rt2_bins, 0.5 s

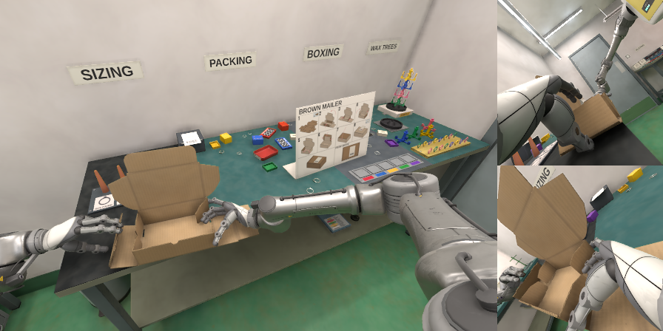R 619 -87 856, -2 97 -26, 99 -1 -14, 104, tips 6 -32 121, 24 143 111, 7 86 135, -7 85 131. L 644 185 888, -6 -79 -62, 5 61 -79, 87, tips 10 0 134, 26 -102 136, 7 -103 135, -11 -44 71. Base. Head -23 37. Camera 132 -33 1448, 74 -31 -60, -39 -92 0

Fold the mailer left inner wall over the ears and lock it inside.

0 128 128 128 128 128 128 0 128 129 128 128 128 128 128 128 128 128 130 128 125 108 123 128 128 128 41 128 128 128 128 128 128 128 128 128 128 128 128 128 128 128 128 128
